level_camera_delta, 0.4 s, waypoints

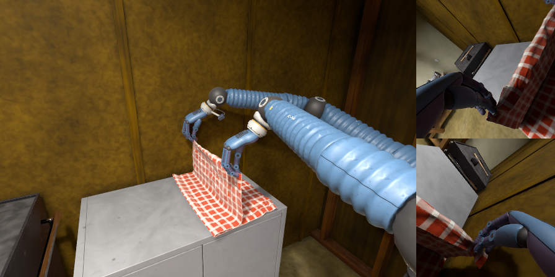R -80 351 997, -15 97 20, -96 -9 -26, 0, tips 14 30 144, 23 43 143, 5 45 143, -11 42 138. L 86 351 659, -4 100 -1, 99 4 13, 0, tips 14 -31 144, 23 -44 143, 6 -44 142, -11 -42 137. Camera 1455, 0 33 94, 100 1 0

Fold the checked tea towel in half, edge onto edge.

R416456459500502510500t501515499i498492496m500494497r500501500 L416456459499507506500t502485499i498507497m499504498r500500500
